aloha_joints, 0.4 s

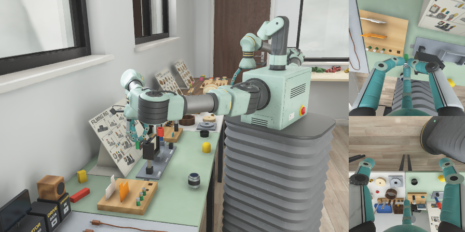R joints 114 71 -88 118 -123 138 88, 367 -369 318, 0 0 -100, 0 100 0, 142, tips 0 -82 147, 71 41 147, -71 41 147. L joints 101 76 -92 109 -126 120 -27, 408 437 216, 0 0 -100, 94 -33 0, 8, tips 0 9 146, 12 -7 146, -12 -7 146. Torso joints 432. Base. Camera -498 1171 670, 65 -70 -30, -73 -68 -2
[1.759, 1.320, -1.607, 1.899, -2.194, 2.089, -0.463, 0.06, 0.000, 0.009, 0.146, 0.012, -0.007, 0.146, -0.012, -0.007, 0.146, 1.995, 1.240, -1.528, 2.060, -2.151, 2.413, 1.529, 1.00, 0.000, -0.082, 0.147, 0.071, 0.041, 0.147, -0.071, 0.041, 0.147, 0.432, 0.000, 0.000, 0.000]

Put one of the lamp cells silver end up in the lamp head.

[1.704, 1.093, -1.470, 1.895, -2.232, 2.198, 0.331, 0.00, 0.000, 0.001, 0.142, -0.002, 0.000, 0.138, 0.002, 0.000, 0.139, 1.997, 1.241, -1.526, 2.063, -2.151, 2.415, 1.530, 1.00, 0.000, -0.082, 0.147, 0.071, 0.041, 0.147, -0.071, 0.041, 0.147, 0.432, 0.000, 0.000, 0.000]
